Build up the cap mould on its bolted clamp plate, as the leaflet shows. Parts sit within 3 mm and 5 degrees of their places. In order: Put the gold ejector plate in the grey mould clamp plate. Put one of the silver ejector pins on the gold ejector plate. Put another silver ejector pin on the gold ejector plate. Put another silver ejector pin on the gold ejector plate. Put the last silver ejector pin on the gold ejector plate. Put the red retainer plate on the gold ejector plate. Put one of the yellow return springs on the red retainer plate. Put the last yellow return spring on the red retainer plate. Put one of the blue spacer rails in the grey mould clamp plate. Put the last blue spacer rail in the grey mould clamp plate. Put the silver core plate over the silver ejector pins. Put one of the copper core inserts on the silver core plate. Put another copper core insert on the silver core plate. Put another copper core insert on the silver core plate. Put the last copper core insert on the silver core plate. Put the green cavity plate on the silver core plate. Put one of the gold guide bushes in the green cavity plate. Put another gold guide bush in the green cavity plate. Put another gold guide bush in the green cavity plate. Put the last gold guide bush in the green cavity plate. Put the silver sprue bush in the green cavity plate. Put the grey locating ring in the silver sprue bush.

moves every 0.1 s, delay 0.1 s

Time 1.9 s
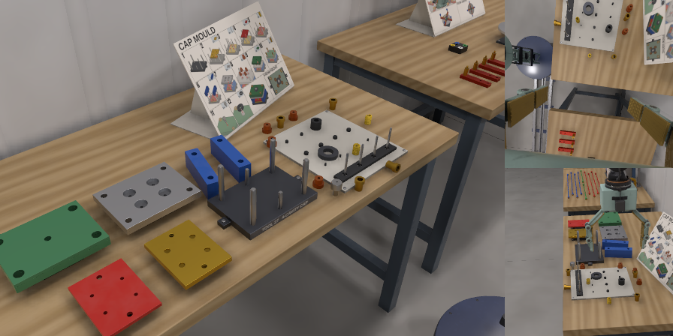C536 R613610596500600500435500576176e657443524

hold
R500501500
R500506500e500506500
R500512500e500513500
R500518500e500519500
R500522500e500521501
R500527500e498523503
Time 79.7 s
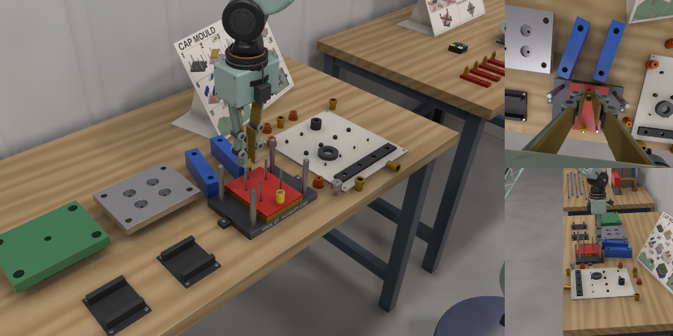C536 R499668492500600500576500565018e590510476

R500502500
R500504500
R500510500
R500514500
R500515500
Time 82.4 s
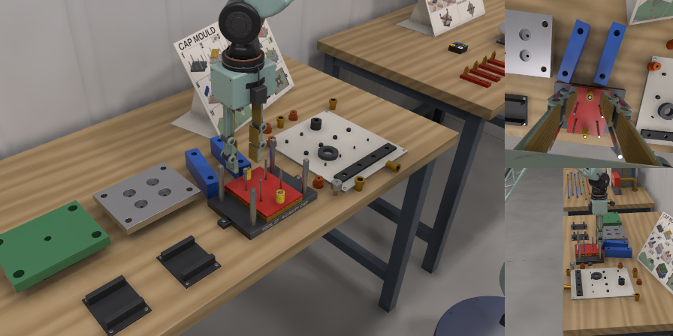C536 R493667495500600500580500560056e586513477

R453498517500512500500
R455503516500512500500
R464509513501510501500
R474512509501507502500
R485512505501504502500
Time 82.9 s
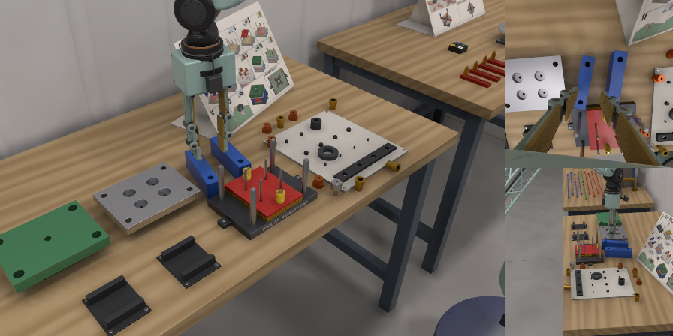C536 R474668502502600500589499545056e573528482

R492510503
R497507500
R499504500500500502500
hold
hold
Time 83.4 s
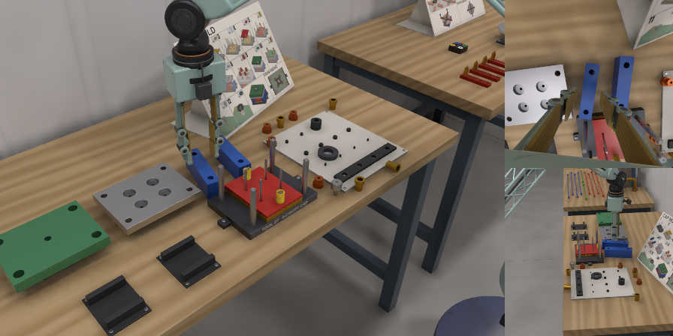C536 R471672503500600500590500543056e572530482

hold
R500507500
R500514500
R500520500
R500519500
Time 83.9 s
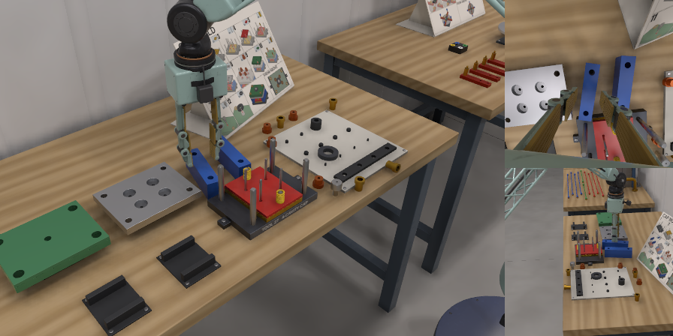C536 R471676503500600500590500543056e570532482

R500514500
R500509500
hold
R500501500
hold
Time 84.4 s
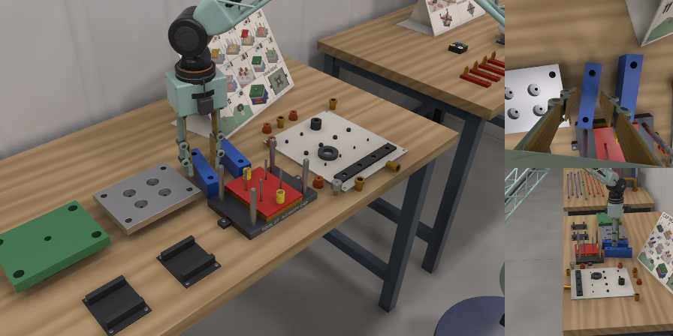C536 R471681503500600500590500543056e569533483

hold
R500500500500500500460
R500500500500500500460
R500500500500500500460
R500500500500500500460
R500500500500500500460
R500500500500500500490
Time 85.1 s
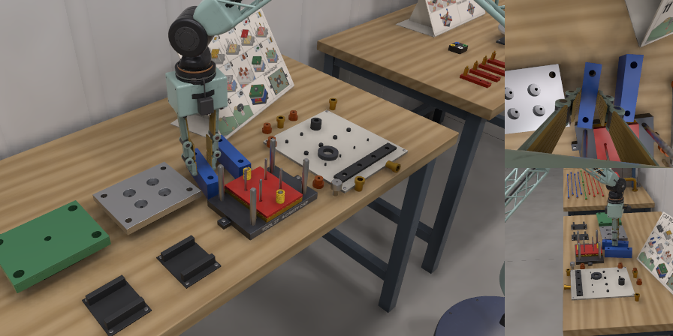C536 R471681503500600500590500543035e569533483

R500499500500500500490
R500493500500500500490
R500484500
R500468500
R500453500
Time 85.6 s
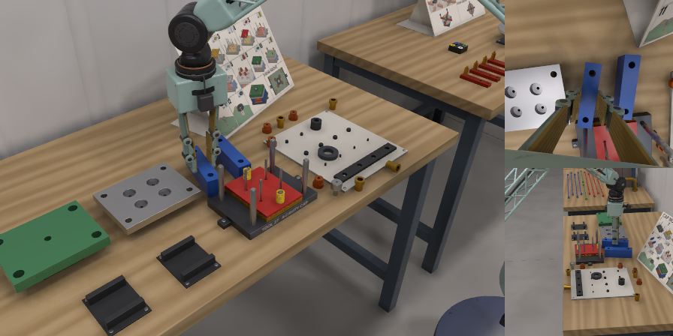C536 R471676503499600500590500543035e571531482

R500445499
R501446498
R505452491500497499500
R511459483500495499500
R518468472501493500500
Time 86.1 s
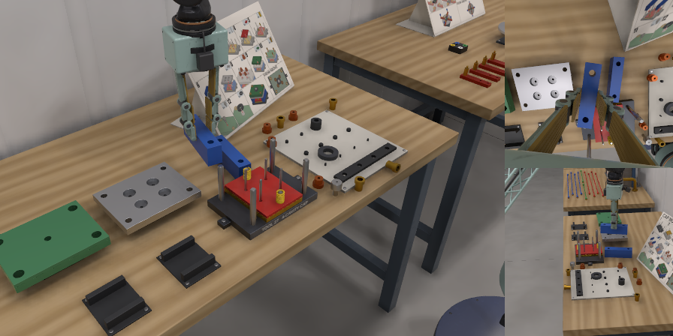C536 R473650499500600500589500546035e580519479

R524476463501491500500
R528483458500491500500
R528488457499491499500
R528494458499491498500
R525499461499492498500
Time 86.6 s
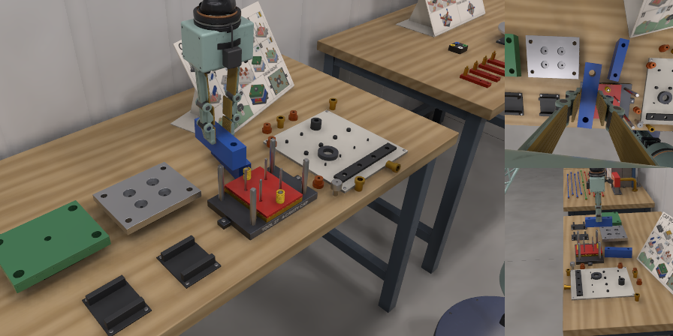C536 R487643478498600501580501560035e593505466

R520506469499494498500
R514511479499496498500
R506513490
R503510497
R500505500
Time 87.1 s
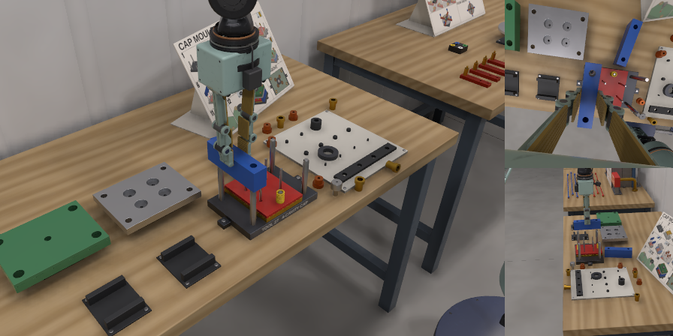C536 R493649468500600501576500565035e595504462

R500502500
hold
hold
hold
R499499501
R499500501500499500500
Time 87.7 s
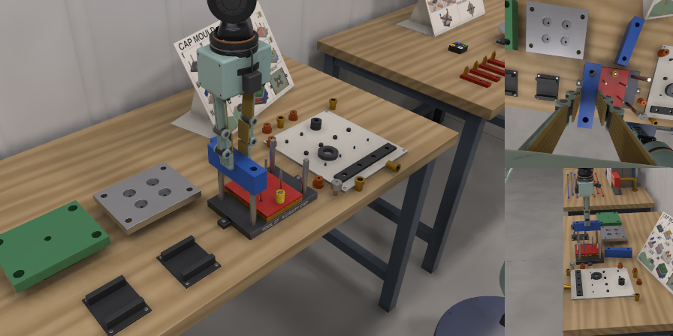C536 R493650468500600501576500565035e594504462

R500501501
R501502500
R500505500
R500508500
R500515500
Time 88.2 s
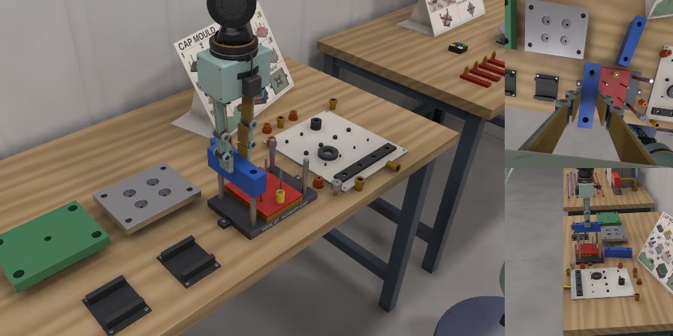C536 R493653468500600500575500566035e593505462

R500521500
R500525500
R500525500
R500525500
R500524500
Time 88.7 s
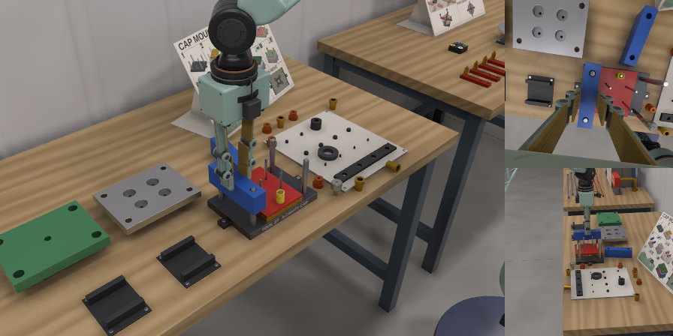C536 R493667468499600501575500566035e587510462

R500522500
R500518500
R500511500
R500505500
hold
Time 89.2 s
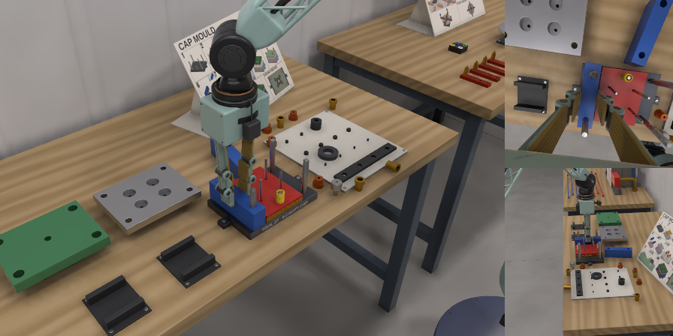C536 R493676468500600501575500566035e583515463

R500499500
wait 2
R500500500500500500520
hold
R500499500
R501497500
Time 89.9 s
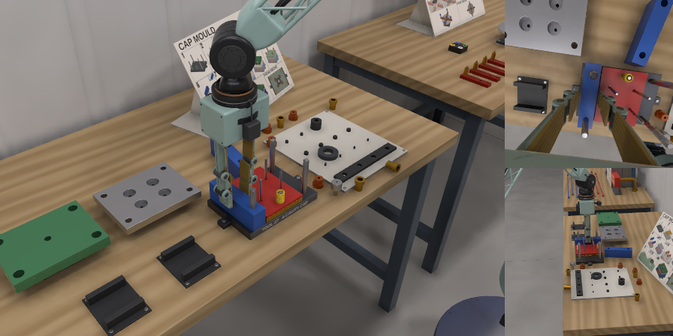C536 R493676468500600500575500566056e583514463

R501492500
R500484500
R500470500
R500459502
R499459510500501500500
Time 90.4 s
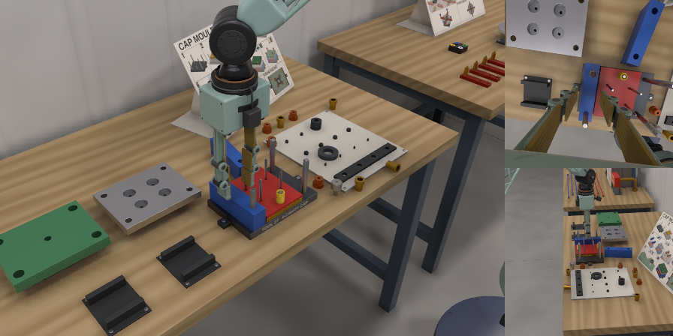C536 R493664468499600501575500566056e589509462

R498468520500503499500
R496482534499504499500
R495493545499504499500
R494505552500505499500
R494511551500506499500
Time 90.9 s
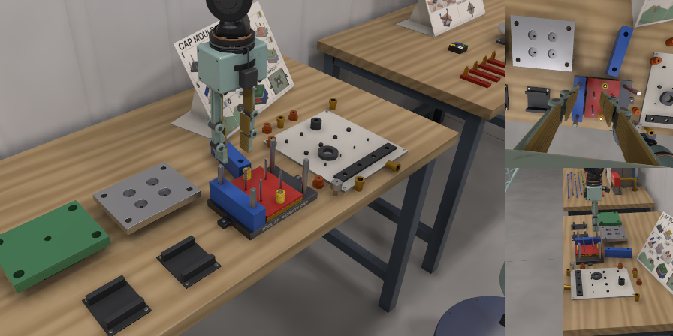C536 R491655487500600500580500560056e591508472

R494514551501505500500
R494516551501505501500
R495518548501505501500
R495520544501505500500
R497522534502503500500
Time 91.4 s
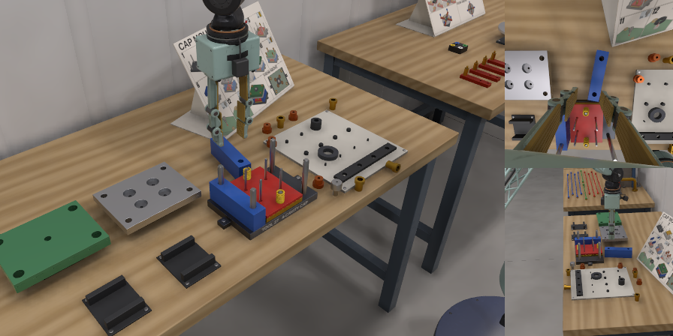C536 R489664512501600498585500553056e585517487

R497522524502502501500
R499517513
R500513506
R501507500
R500504500
